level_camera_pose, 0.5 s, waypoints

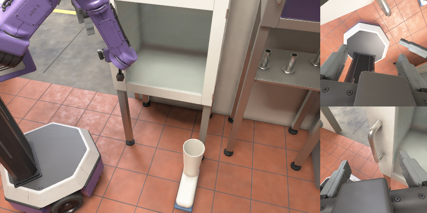R -205 628 922, -35 44 83, 92 0 39, 94. L -301 542 967, 0 100 0, 50 0 -87, 94. Camera 1449, -1 72 69, 100 2 0
R449657480465544583592500539094 L425636492500600500550500413094

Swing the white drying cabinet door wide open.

R444663491465545582592500539039 L412632491501600500547500412094
